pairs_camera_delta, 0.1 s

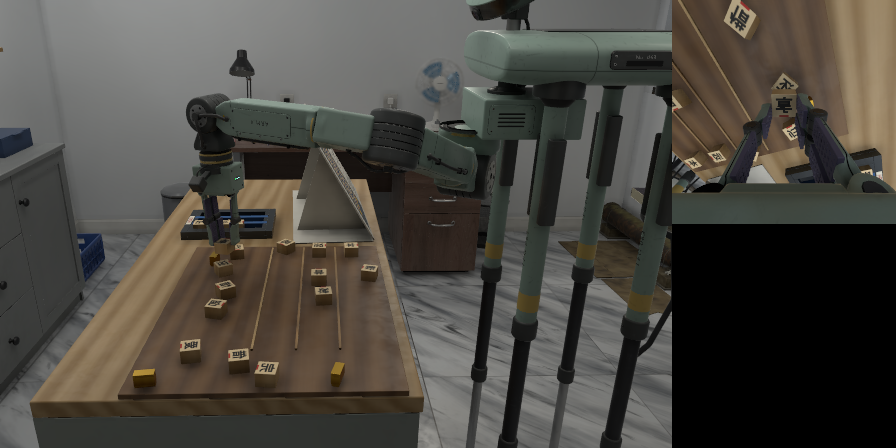R -225 22 1143, 5 94 33, -94 -7 35, 29. Base. Camera 508, 0 -94 -35

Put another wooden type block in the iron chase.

position x=+3 y=-11 z=+29 rotation rx=+0.1 ry=+9.1 rz=+2.9 grip=-8 | base forward=+0 left=+0 turn_left=+0.0
